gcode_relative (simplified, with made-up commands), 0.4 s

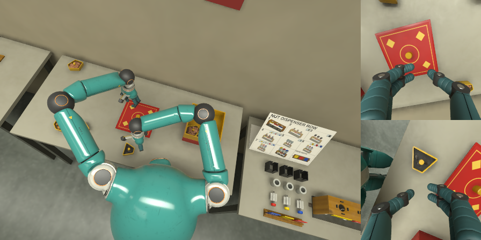R 286 141 104, 0 -1 -100, 90 44 0, 26, tips 0 -22 145, 12 21 147, -12 21 147. L 502 230 153, 1 0 -100, 40 92 0, 26, tips 0 22 146, 12 -21 146, -12 -21 147. Base. Camera -77 30 1208, 44 -8 -89, 11 -98 14

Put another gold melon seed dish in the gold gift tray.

T1 G91 G1 X-14.0 Y42.8 Z-31.0 A-0.2 B0.2 C-7.0 S26.0
T2 G91 G1 X0.0 Y0.0 Z0.0 A0.0 B0.0 C0.0 S25.7
